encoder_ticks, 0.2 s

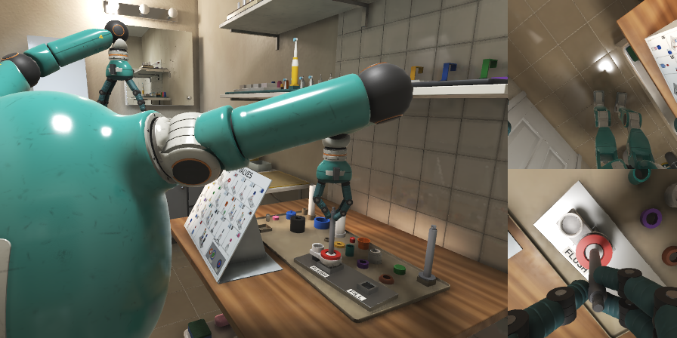R joints 48 109 -50 108 105 -75 100, 344 -502 173, -1 -1 -100, 9 -100 1, 2, tips 0 -10 145, 12 9 146, -12 10 146. L joints 116 56 -66 71 -72 115 -43, 492 193 442, 0 0 -100, 0 -100 0, 126, tips 0 75 145, 12 -74 147, -12 -74 147. Torso joints 480. Base. Camera -497 -448 463, 96 18 -21, 19 -98 1
2591,3293,1483,3275,3238,1191,3191,2,0,-10,145,12,9,146,-12,10,146,3369,2681,1296,2856,1227,3362,1557,126,0,75,145,12,-74,147,-12,-74,147,480,0,0,2048

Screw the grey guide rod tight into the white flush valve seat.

2587,3290,1490,3271,3237,1190,3495,0,0,-3,142,12,3,144,-12,4,144,3368,2681,1296,2856,1227,3362,1557,126,0,75,145,12,-74,147,-12,-74,147,480,0,0,2048
